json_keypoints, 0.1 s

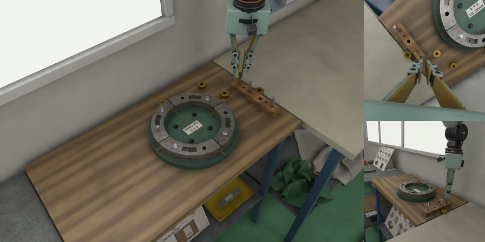R -114 -745 910, 0 0 -100, 69 -72 0, 10. Base. Camera 554 -224 1585, -41 -53 -74, -76 65 -5
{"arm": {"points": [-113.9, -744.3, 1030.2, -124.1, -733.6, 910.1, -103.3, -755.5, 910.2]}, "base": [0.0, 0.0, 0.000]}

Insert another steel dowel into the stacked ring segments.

{"arm": {"points": [-102.6, -739.8, 1062.2, -109.5, -732.5, 942.2, -95.4, -747.3, 942.2]}, "base": [-0.1, 0.0, 0.000]}
